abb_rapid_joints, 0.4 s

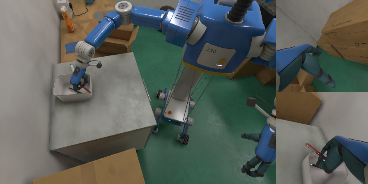R joints -26 85 19 88 80 -48 13, 450 -661 1017, 0 1 -100, 93 -36 0, 0, tips 18 35 106, 19 55 108, 7 44 65. L joints 75 49 -43 105 58 -98 60, 603 99 1208, 0 0 -100, -100 0 0, 96, tips 15 12 123, 21 -106 124, 4 -106 125. Torso joints 681. Base. Camera 795 -248 1731, -50 -12 -86, -30 95 4
T_ROB_R: MoveAbsJ [-26.0,85.4,19.3,87.7,80.1,-48.1,13.3], vmax, fine, tool0;
T_ROB_R: g_MoveTo 0.0;
T_ROB_R: Set_thumb [17.6,35.0,105.9];
T_ROB_R: Set_index [18.7,55.0,107.7];
T_ROB_R: Set_middle [6.6,43.8,64.6];
T_ROB_L: MoveAbsJ [74.9,48.6,-43.0,104.6,58.2,-98.4,59.9], vmax, fine, tool0;
T_ROB_L: g_MoveTo 96.0;
T_ROB_L: Set_thumb [15.2,11.9,123.1];
T_ROB_L: Set_index [21.2,-105.7,124.2];
T_ROB_L: Set_middle [4.1,-106.2,125.3];
Set_torso [681.3];
Set_base [0.0,0.0,0.0];

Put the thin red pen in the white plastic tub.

T_ROB_R: MoveAbsJ [-8.9,81.2,13.4,62.9,96.8,-56.5,-28.5], vmax, fine, tool0;
T_ROB_R: Set_thumb [18.5,38.0,104.3];
T_ROB_R: Set_index [19.2,53.0,106.2];
T_ROB_R: Set_middle [6.6,43.9,64.5];
T_ROB_L: MoveAbsJ [74.8,48.8,-42.9,104.7,58.2,-98.3,59.8], vmax, fine, tool0;
Set_base [-0.1,0.0,0.0];
